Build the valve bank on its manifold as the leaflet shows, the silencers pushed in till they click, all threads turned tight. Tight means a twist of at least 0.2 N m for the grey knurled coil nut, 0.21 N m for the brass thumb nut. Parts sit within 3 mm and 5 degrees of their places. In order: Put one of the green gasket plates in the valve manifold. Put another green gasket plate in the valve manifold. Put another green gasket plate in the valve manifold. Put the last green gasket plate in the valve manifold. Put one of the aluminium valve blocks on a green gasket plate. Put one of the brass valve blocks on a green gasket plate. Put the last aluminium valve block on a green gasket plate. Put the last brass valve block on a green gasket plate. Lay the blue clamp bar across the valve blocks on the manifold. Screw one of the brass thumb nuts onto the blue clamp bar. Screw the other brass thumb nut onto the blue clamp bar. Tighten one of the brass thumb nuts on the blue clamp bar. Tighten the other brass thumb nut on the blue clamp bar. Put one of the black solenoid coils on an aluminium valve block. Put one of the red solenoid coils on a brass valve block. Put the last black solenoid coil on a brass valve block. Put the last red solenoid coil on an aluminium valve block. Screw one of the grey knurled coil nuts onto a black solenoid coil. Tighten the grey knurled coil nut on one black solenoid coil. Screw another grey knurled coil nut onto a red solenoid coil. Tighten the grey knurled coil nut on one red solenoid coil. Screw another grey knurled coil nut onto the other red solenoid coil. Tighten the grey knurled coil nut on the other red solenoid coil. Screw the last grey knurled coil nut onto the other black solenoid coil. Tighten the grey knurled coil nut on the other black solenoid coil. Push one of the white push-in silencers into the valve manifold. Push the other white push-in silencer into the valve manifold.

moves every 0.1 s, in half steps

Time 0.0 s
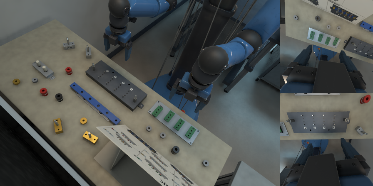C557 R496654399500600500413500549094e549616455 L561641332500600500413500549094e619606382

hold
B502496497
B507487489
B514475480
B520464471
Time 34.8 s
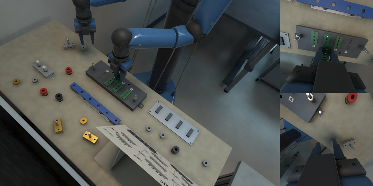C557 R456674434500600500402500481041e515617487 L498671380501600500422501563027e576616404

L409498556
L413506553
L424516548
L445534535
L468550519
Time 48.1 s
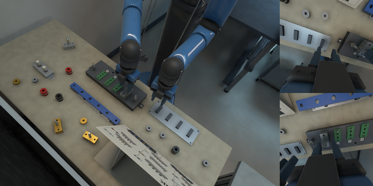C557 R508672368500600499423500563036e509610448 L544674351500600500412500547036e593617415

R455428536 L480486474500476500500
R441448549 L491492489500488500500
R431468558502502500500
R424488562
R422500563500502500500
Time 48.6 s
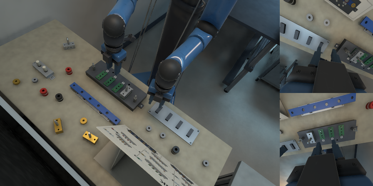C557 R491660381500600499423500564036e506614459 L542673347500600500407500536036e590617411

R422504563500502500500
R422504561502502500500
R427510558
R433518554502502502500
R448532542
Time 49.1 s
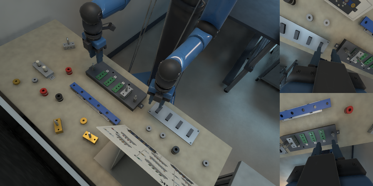C557 R471662397501600500425501566036e504616469 L542673347500600500407500536036e590617411

R467542527500502502500
R485540513
R496530504
R500514500
R500504500500500500500
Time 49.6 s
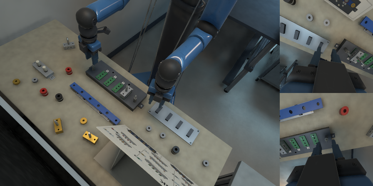C557 R466671401500600500425500566036e504616472 L542673347500600500407500536036e590617411

R500500500
hold
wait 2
B502500496
B506501485
B511504470
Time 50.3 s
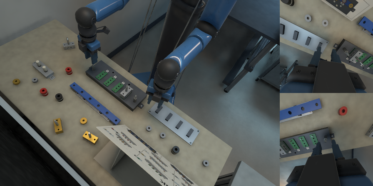C557 R465671402500600500426500567036e504616472 L540672347500600500407500537036e588617410

B517506456
B522506444
B525506436
B526507432
B526507431
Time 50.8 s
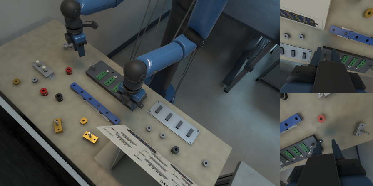C557 R450671412500600500441500580036e501616473 L512673344500600500416500555036e570617395

B524507435
B521506444
B516505455
B511503469
B506502484
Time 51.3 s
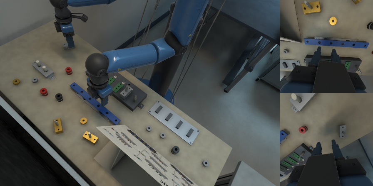C557 R435672428500600500460500592036e499616476 L481673347500600500431500572036e552617385

hold
hold
hold
hold
hold
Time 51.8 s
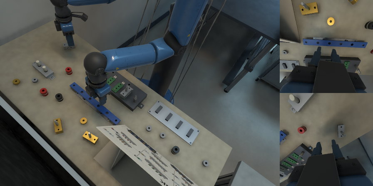C557 R435671428500600500461500592036e499616476 L481672347500600500431500573036e552617385

L479498490500484500505
L458492478500466500500
L435488464500448500500
L416486454500432500500
L406484450500424500500
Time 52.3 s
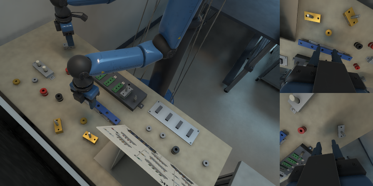C557 R435671428500600500460500592036e499616476 L467670340500600500409500542041e538616377

L404484447500424500500
L406484450500424500500
L410486452500426500500
L425506461500440502500
L446526471500456502500
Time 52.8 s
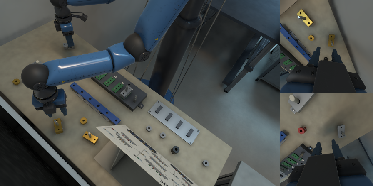C557 R435671428500600500460500592036e499616476 L442668327501600500403501475041e513608364

L473534486500476502500
L492530495
L502518500
L502506500498500500500
hold
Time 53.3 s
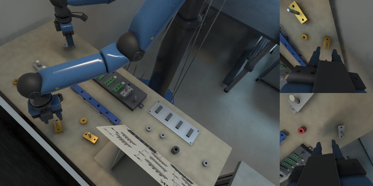C557 R435671428500600500460500592036e499616476 L439675324500600500407500464041e509605362

L500500502500500500500
hold
hold
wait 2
L502498500
hold
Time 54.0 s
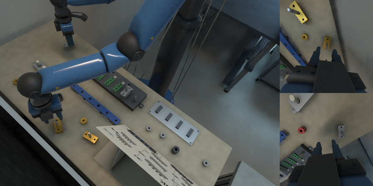C557 R435671428500600500460500592036e499616476 L439675325500600500407500464041e509605362

hold
hold
L502518500
L502538498
L500550498
L498554498500502502500
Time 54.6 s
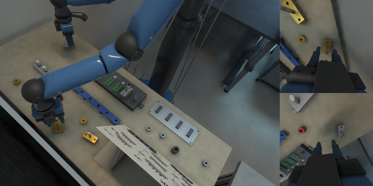C557 R435671428500600500460500592036e499616476 L439684324501600500407501465041e508605361

L498554498
L500552498
L500540500
L500526500
hold
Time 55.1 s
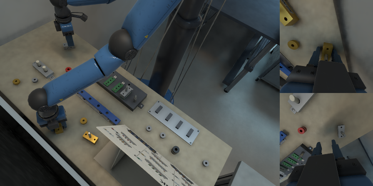C557 R435671428500600500460500592036e499616476 L439695324500600500406500465041e503601358

L502502500
hold
L500500502500500500476
hold
L500500500
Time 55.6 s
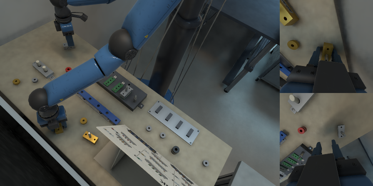C557 R435671428500600500460500592036e499616476 L439695324500600500406500465041e503601358

hold
hold
hold
hold
hold
R492494517500500500505 L500478500
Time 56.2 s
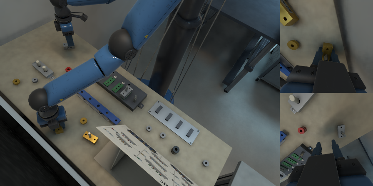C557 R435671429500600500460500592036e499616476 L439695324500600500406500465028e503601358

R483488537 L504458504500502500500
R473482556500502500500 L516444521500510500500
R470482566 L534440543500520500500
R475500560 L549454561500528500500
R482524543502502500500 L560474572500534498500
